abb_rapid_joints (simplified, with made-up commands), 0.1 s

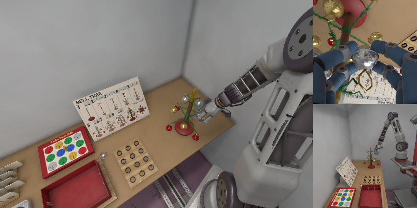R joints 59 17 137 53 31 146, 507 -279 264, 40 13 -91, -32 95 0, 18, tips 18 -17 145, 18 17 145, -18 18 145, -18 -17 146. Torso joints 521. Base. Camera 360 223 939, 43 -46 -78, -73 -68 0
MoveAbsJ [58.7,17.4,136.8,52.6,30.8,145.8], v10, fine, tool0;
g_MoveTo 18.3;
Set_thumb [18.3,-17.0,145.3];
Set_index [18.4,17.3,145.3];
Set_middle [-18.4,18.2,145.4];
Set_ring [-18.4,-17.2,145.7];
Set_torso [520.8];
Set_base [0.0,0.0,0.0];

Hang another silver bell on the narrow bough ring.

MoveAbsJ [58.4,19.5,134.9,54.4,31.8,143.7], v100, fine, tool0;
g_MoveTo 3.4;
Set_thumb [17.9,-11.8,143.3];
Set_index [18.4,7.7,141.6];
Set_middle [-18.4,9.3,142.4];
Set_ring [-18.4,-6.3,141.8];
